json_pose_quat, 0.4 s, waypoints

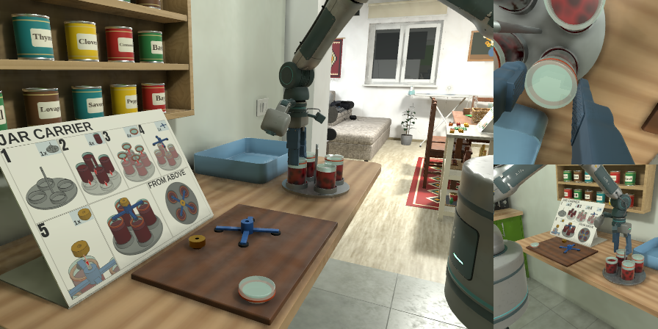R 537 -359 99, -1 0 -100, 14 99 0, 57. Base. Camera 346 700 361, 29 -92 -25, -95 -30 0
{"arm": {"position": [0.537, -0.359, 0.099], "rotation": [0.003, -0.071, -0.997, -0.002], "gripper": 0.057}, "base": [0.000, 0.000, 0.000]}

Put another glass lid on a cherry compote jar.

{"arm": {"position": [0.537, -0.359, 0.097], "gripper": 0.067}}
